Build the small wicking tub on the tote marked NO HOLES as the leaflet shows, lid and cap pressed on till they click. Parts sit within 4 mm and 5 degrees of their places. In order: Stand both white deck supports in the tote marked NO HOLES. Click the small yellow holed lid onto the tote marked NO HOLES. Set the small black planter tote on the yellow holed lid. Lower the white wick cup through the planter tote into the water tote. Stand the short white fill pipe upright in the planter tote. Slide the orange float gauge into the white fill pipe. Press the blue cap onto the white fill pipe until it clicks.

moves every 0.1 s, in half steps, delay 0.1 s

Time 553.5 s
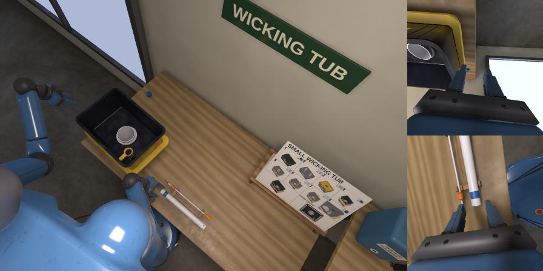C566 R461818310543590499439528426046e470747240 L352762408532591528434500575040e350739319

hold
R508516499
R515532500
R522542499
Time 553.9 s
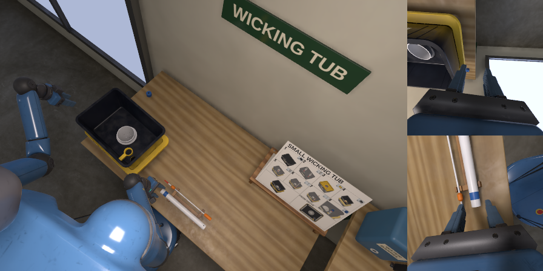C566 R463821309543590499439528426046e470747240 L352762408532591528434500575040e350739319

R523546498
R519540498
R513530499500498500500
R506516499
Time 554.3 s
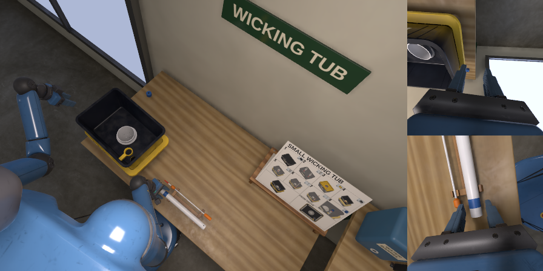C566 R467830309543590499440528425046e468747241 L352762408532591528434500575040e350739319

hold
hold
R502498499500500500464
hold
hold
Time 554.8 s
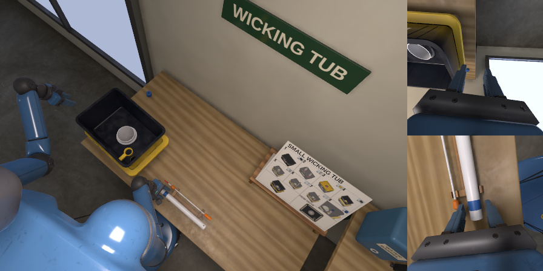C566 R467831309543590499440528425044e468747241 L352762408532591528434500575040e350739319

hold
hold
hold
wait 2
R500478500
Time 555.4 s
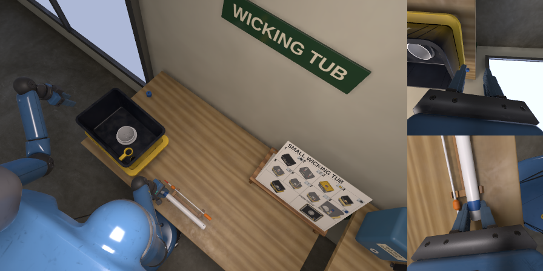C566 R467831309543590499440528425026e468747241 L352762408532591528434500575040e350739319

R499452503501500502500
R497430512505500511500
R494414527510498522500
R493406538515494528500
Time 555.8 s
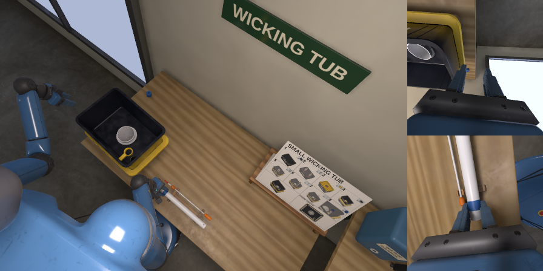C566 R467819311537593502438526426026e469746235 L352762408532591528434500575040e350739319

R490404542517492530500
R486402548519492529500
R484404553520492526500
R483404556522490525500
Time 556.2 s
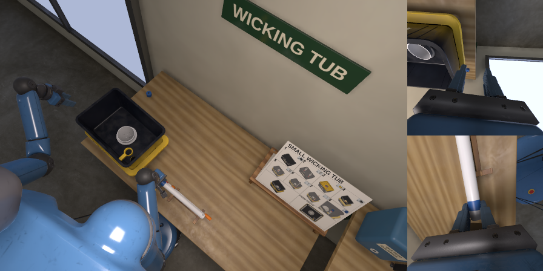C566 R464797321514598517437522425026e466745233 L352762407532591528434500575040e350739319

R481404556522488525500
R481404556524490524500
R483402556524490524500
R490398552524490524500
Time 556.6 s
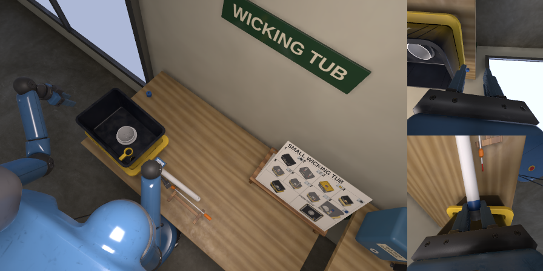C566 R460776334493594535439523424026e463747239 L352762408532591528434500575040e350739319

R498398549522492525500
R505398546521494528500
R513396545521494528500
R522396541520496526500
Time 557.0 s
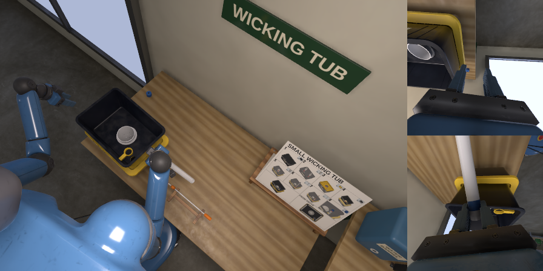C566 R460753345472582549438523425026e463748252 L352762408532591528434500575040e350739319

R526398534518496527500
R524396531517496530500
R522394530516496530500
R506392524513494529500
